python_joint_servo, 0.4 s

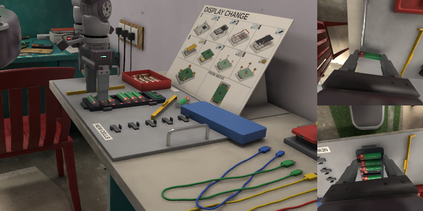R joints -37 29 42 92 0 17 30, 340 24 50, -1 -1 -100, -14 99 -1, 74. L joints 17 49 4 124 0 3 164, 365 283 48, 0 0 -100, 2 -100 0, 64. Torso joints 799. Base. Camera 114 -939 363, 37 87 -33, 92 -38 4
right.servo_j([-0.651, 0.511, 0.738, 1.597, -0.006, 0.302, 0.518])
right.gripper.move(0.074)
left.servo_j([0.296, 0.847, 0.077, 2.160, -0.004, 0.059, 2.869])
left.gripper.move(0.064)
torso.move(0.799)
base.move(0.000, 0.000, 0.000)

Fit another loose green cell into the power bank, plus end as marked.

right.servo_j([-0.501, 0.623, 0.635, 1.439, -0.006, 0.452, -0.304])
left.servo_j([0.190, 0.718, 0.074, 2.204, 0.156, 0.157, 2.340])
left.gripper.move(0.052)
